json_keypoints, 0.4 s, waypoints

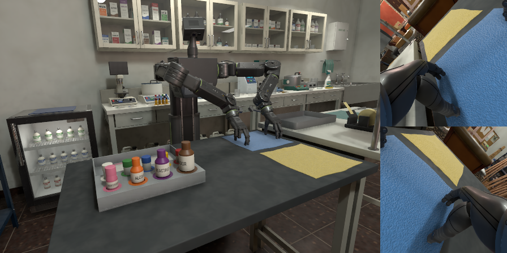R 511 13 14, 0 1 -100, 100 -3 0, 71, tips 12 -3 105, 20 81 105, 5 81 105, -8 34 55, -18 33 50. L 518 207 14, 1 0 -100, -100 2 -1, 70, tips 13 2 104, 20 -80 105, 5 -81 106, -8 -34 56, -18 -33 50. Base. Camera 1278 -628 327, -87 42 -23, 44 90 -4
{"right": {"points": [510.2, 12.4, 134.0, 465.5, 14.4, 13.8, 556.1, 11.6, 14.2], "thumb": [12.1, -2.6, 104.9], "index": [20.2, 80.6, 105.5], "middle": [5.4, 80.8, 105.4], "ring": [-8.2, 33.6, 55.2], "little": [-18.3, 33.2, 49.6]}, "left": {"points": [517.3, 206.9, 134.3, 473.0, 207.8, 14.0, 563.3, 205.9, 14.6], "thumb": [12.6, 2.3, 104.4], "index": [20.1, -80.4, 105.4], "middle": [5.0, -80.7, 105.6], "ring": [-8.0, -33.8, 55.9], "little": [-17.6, -33.3, 50.4]}, "base": [0.0, 0.0, 0.000]}

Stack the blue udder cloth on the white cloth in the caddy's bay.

{"right": {"points": [509.9, 12.1, 128.6, 465.7, 14.0, 8.4, 555.3, 11.3, 8.8], "thumb": [12.6, -0.6, 104.9], "index": [20.1, 79.7, 105.5], "middle": [5.4, 79.9, 105.4], "ring": [-8.2, 33.9, 54.5], "little": [-18.0, 33.3, 49.3]}, "left": {"points": [516.8, 206.4, 129.0, 472.7, 207.0, 8.6, 563.0, 205.9, 9.4], "thumb": [12.6, 2.2, 104.4], "index": [20.1, -80.6, 105.4], "middle": [5.0, -80.9, 105.6], "little": [-17.9, -33.2, 49.9]}, "base": [0.0, 0.3, 0.000]}
